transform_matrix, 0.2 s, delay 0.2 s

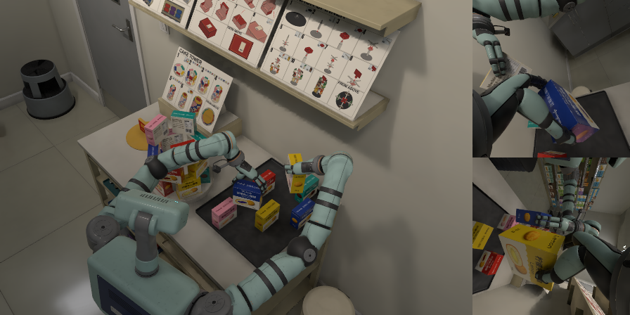R 635 -172 421, 57 48 -67, -65 76 -1, 41, tips 14 12 105, 17 66 106, 4 65 106. L 527 -45 337, 1 0 -100, -28 96 0, 81, tips 13 17 100, 18 -94 101, 3 -93 103. Base. Camera -303 -555 1417, 60 41 -69, 57 -82 1
right matrix: -0.502 -0.651 0.569 0.635 -0.438 0.759 0.483 -0.172 -0.746 -0.007 -0.666 0.421; gripper: 0.041; thumb: 0.014 0.012 0.105; index: 0.017 0.066 0.106; middle: 0.004 0.065 0.106
left matrix: -0.959 -0.283 0.006 0.527 -0.283 0.959 0.000 -0.045 -0.006 -0.002 -1.000 0.337; gripper: 0.081; thumb: 0.013 0.017 0.100; index: 0.018 -0.094 0.101; middle: 0.003 -0.093 0.103
base: 0.000 0.000 0.000

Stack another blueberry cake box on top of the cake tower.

right matrix: -0.506 -0.650 0.567 0.635 -0.437 0.760 0.481 -0.172 -0.744 -0.004 -0.668 0.421; gripper: 0.025; thumb: 0.013 0.026 0.103; index: 0.017 0.058 0.105; middle: 0.004 0.060 0.105
left matrix: -0.990 0.142 0.002 0.472 0.142 0.990 0.004 -0.060 -0.001 0.004 -1.000 0.401; thumb: 0.012 0.001 0.104; index: 0.017 -0.077 0.106; middle: 0.004 -0.085 0.104
